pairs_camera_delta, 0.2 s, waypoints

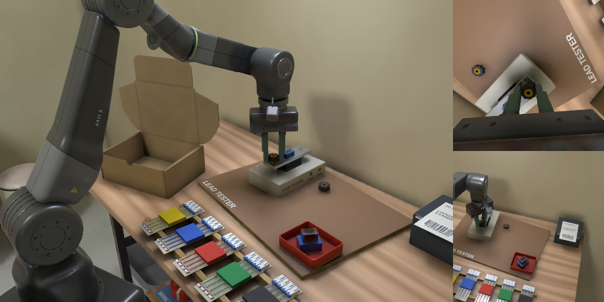R 115 12 1061, 5 90 43, -100 3 5, 26. Camera 573, -5 -90 -43

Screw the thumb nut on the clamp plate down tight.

position x=+0 y=+0 z=+0 rotation rx=+1.2 ry=+21.8 rz=+10.5 grip=+10
